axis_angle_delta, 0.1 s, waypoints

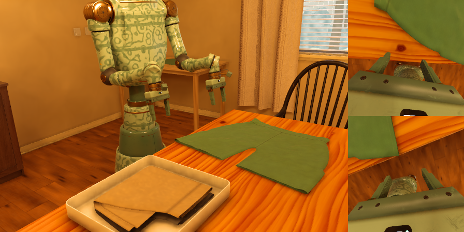R 398 -186 879, 22 -1 -97, -2 -100 1, 81. L 470 170 881, 22 -1 -97, -2 -100 0, 81. Base. Camera 1380 -1104 1332, -66 68 -32, 72 69 -3

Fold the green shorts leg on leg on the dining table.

right position: 2.6 1.7 1.2; rotation: -0.03 -0.99 -0.10 8.0; gripper: 7.4
left position: 4.8 2.3 1.2; rotation: -0.09 -0.99 -0.08 3.3; gripper: 7.4
base: 0.0 0.0 0.0
